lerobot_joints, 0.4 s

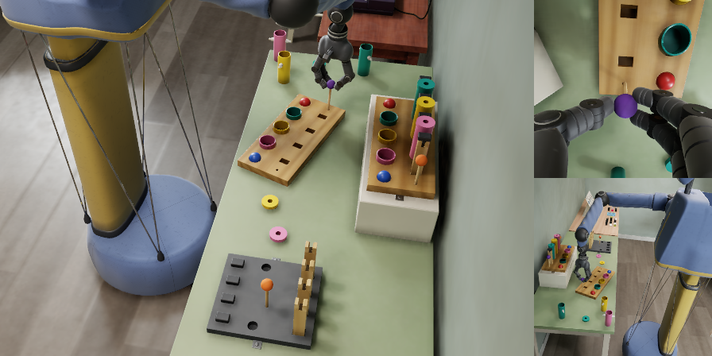R joints 85 8 -109 93 -70 -5 10, 676 132 138, -2 2 -100, -97 25 2, 18, tips 0 -21 175, 15 20 177, -15 20 177. Torso joints 874. Base. Camera 946 -1529 1353, -20 68 -70, 96 29 1
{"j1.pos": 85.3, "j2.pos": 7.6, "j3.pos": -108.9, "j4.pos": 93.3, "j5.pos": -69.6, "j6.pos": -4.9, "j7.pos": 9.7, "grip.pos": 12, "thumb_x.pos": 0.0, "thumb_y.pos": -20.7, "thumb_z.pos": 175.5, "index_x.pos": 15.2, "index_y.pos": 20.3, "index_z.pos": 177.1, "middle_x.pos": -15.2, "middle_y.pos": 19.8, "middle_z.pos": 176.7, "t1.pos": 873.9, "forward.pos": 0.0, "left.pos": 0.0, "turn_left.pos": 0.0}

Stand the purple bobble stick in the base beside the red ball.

{"j1.pos": 84.9, "j2.pos": 7.5, "j3.pos": -109.2, "j4.pos": 93.0, "j5.pos": -69.3, "j6.pos": -5.2, "j7.pos": 9.5, "grip.pos": 1, "thumb_x.pos": 0.0, "thumb_y.pos": -1.9, "thumb_z.pos": 167.7, "index_x.pos": 15.2, "index_y.pos": 5.3, "index_z.pos": 172.4, "middle_x.pos": -15.2, "middle_y.pos": 7.3, "middle_z.pos": 172.9, "t1.pos": 873.3, "forward.pos": 0.0, "left.pos": 0.0, "turn_left.pos": 0.0}
